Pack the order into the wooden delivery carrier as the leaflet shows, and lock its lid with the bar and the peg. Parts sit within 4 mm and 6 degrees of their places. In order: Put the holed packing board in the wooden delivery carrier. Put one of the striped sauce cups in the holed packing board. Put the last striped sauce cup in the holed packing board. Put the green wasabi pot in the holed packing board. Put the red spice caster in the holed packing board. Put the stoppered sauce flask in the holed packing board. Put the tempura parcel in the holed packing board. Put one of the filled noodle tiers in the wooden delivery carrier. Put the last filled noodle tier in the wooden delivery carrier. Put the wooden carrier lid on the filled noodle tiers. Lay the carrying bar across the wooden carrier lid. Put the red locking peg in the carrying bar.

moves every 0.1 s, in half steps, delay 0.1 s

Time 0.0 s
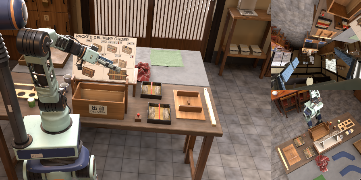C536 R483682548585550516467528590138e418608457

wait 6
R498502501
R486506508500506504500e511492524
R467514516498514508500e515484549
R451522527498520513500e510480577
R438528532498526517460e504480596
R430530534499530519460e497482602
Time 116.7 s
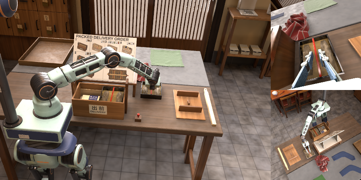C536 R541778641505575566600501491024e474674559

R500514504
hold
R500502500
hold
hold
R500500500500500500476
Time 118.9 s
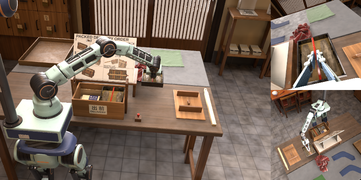C536 R541753642505575566600501491007e469660559

R500456500
R501474502
hold
hold
hold
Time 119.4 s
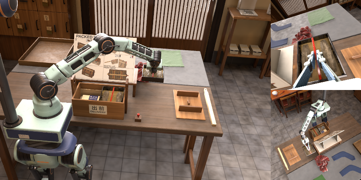C536 R541745642505575566600501491007e467655559

hold
B500499500
B499497500
B498494500
B498491500
B497488500
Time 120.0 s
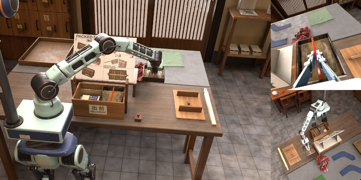C536 R543745641505575566600501491007e468655558

B497485500
B496483500
B496481500
B495479500
B494476500
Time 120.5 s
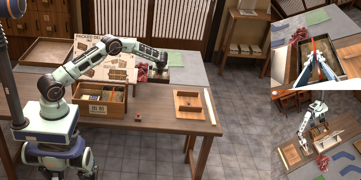C536 R552745639505575566600501491007e476655556

B494475500
B494473500
B493471500
B493468500
R501498497 B493467500
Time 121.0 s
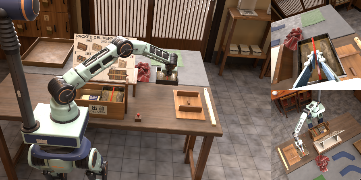C536 R566745634505575566600501491007e490655552

B492466500
B491465500
B491464500
B492462500
B492461500
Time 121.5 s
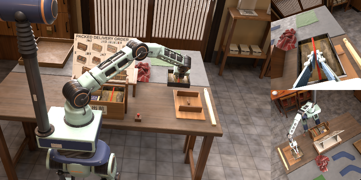C536 R587745628505575566600501491007e513655545

B491460500
B490461500
B490460500
B491460500
B491461500
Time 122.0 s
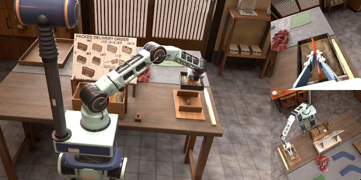C536 R607745622505575566600501491007e530655540

B491461500
B491461500
B491461500
B492462500
B492463500
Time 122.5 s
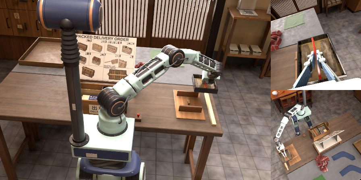C536 R628745616505575566600501491007e551655533

B492464500
B492465500
B492467500
B492468500
B493470500
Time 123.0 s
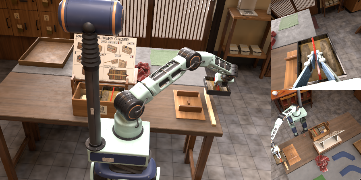C536 R646745610505575566600501491007e570655528

B494472500
B494474500
B494476500
B495478500
B496481500
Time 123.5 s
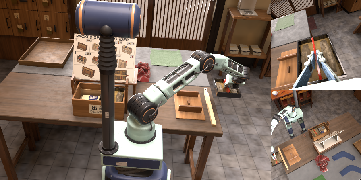C536 R661745606505575566600501491007e585655523

B496483500
B496486500
B497488500
B498490500
B499493500
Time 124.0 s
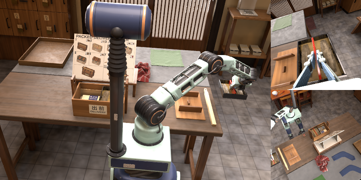C536 R669745603505575566600501491007e594655520

B499496500
hold
hold
hold
R479488503
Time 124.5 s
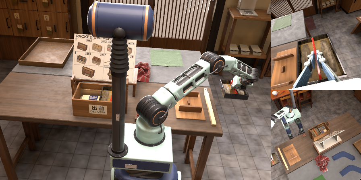C536 R670745603505575566600501491007e596655520

R455474504
R430460509
R415452512
R405448513
R400446513
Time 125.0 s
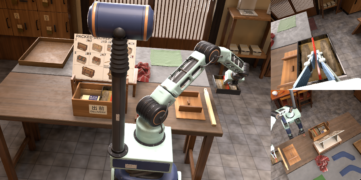C536 R654736605506574566600500491007e587641519

R400446513
R401448515
R402448513
R398448514
R398446514
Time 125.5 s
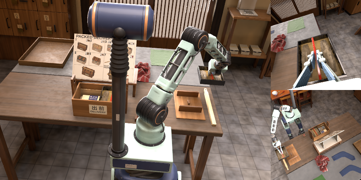C536 R627722609506575566600500491007e569623514

R400448513
R402448513
R399448512
R399448512
R402450513
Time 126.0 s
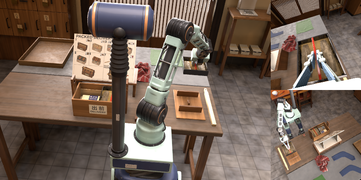C536 R599708613506575566600500491007e550612507

R400450513
R398452513
R394456510
R396460509
R393468508499500503500
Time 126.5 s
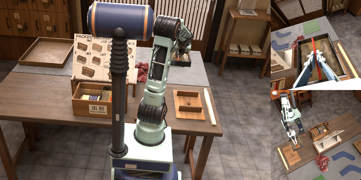C536 R572696616506575566600500492007e536606498

R392476507
R393486504
R388494500
R388506495
R389514492
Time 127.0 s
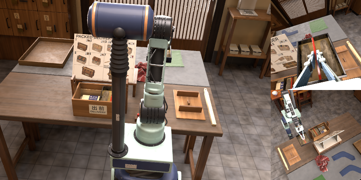C536 R539692617505575566600500492007e527604490

R390524487
R395530482
R397534479
R396538477
R399540473e462504509
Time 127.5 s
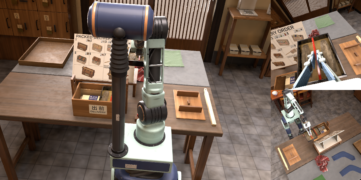C536 R512700613505575566600501492007e523604491

R400544471e456506511
R396544468e453510514
R399544469e451512515
R400544468e449514514
R400544468e443516513
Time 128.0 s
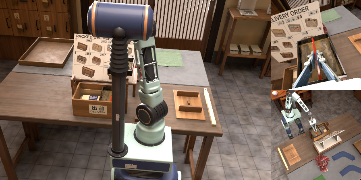C536 R484712605505575566600500492007e511606494

R399544466500498500500e439520513
R402546467e438524511
R400546468
R403546469
R409548470
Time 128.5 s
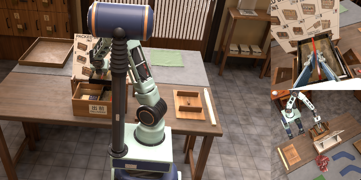C536 R458725596505575566600500493007e494612497

R418548474501498502500
R433546477
R447544481501496502500
R464540488
R480538493
